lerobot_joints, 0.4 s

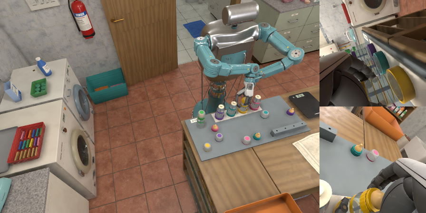R joints 105 14 -106 108 63 -96 126, 473 -54 988, 0 1 -100, 86 -51 0, 36, tips -1 20 122, 19 70 125, 5 74 125. L joints 89 20 -120 115 -14 -46 33, 467 -60 934, 86 -16 -47, 19 98 0, 43, tips 13 -17 124, 21 -75 125, 4 -74 125. Torso joints 321. Base. Camera 1231 -758 2063, -64 9 -76, 24 97 -9
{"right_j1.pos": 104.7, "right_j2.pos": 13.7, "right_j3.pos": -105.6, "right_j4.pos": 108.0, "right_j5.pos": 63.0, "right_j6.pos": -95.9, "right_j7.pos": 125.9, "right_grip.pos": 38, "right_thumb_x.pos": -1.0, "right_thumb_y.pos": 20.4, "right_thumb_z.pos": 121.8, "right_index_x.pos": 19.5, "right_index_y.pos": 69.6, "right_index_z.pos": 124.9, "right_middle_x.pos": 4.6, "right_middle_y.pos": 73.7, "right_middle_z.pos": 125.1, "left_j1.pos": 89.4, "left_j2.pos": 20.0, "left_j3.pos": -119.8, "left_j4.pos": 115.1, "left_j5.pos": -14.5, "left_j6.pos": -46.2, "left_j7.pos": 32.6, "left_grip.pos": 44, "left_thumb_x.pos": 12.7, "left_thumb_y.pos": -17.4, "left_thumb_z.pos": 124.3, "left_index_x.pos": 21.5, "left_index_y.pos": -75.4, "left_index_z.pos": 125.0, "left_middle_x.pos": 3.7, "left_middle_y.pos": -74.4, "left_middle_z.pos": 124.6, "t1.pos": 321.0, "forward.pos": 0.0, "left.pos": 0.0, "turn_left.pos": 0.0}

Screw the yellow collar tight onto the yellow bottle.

{"right_j1.pos": 104.6, "right_j2.pos": 11.2, "right_j3.pos": -105.3, "right_j4.pos": 104.8, "right_j5.pos": 66.7, "right_j6.pos": -99.6, "right_j7.pos": 131.6, "right_grip.pos": 21, "right_thumb_x.pos": 22.9, "right_thumb_y.pos": 66.4, "right_thumb_z.pos": 103.6, "right_index_x.pos": 19.7, "right_index_y.pos": 42.8, "right_index_z.pos": 115.4, "right_middle_x.pos": 4.2, "right_middle_y.pos": 53.9, "right_middle_z.pos": 118.2, "left_j1.pos": 89.4, "left_j2.pos": 20.1, "left_j3.pos": -119.8, "left_j4.pos": 115.4, "left_j5.pos": -14.3, "left_j6.pos": -47.1, "left_j7.pos": 32.6, "left_grip.pos": 29, "left_thumb_x.pos": 20.8, "left_thumb_y.pos": -64.8, "left_thumb_z.pos": 105.3, "left_index_x.pos": 19.9, "left_index_y.pos": -43.5, "left_index_z.pos": 114.7, "left_middle_x.pos": 4.2, "left_middle_y.pos": -55.3, "left_middle_z.pos": 117.9, "t1.pos": 320.7, "forward.pos": 0.0, "left.pos": 0.2, "turn_left.pos": 0.0}
